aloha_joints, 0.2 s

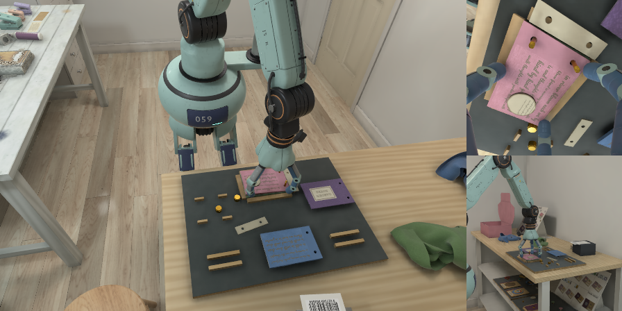R joints -15 27 113 -9 32 24, 415 110 39, 0 -4 -100, 100 -2 0, 98, tips 0 -57 147, 49 29 147, -49 29 147. Torso joints 260. Base. Camera 848 -93 615, -68 16 -72, 19 98 4
[-0.267, 0.478, 1.971, -0.149, 0.567, 0.412, 0.69, 0.000, -0.057, 0.147, 0.049, 0.029, 0.147, -0.049, 0.029, 0.147, 0.260, 0.000, 0.000, 0.000]

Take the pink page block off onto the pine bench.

[-0.267, 0.480, 1.970, -0.149, 0.565, 0.412, 0.64, 0.000, -0.062, 0.147, 0.045, 0.026, 0.147, -0.044, 0.025, 0.147, 0.260, 0.000, 0.000, 0.000]
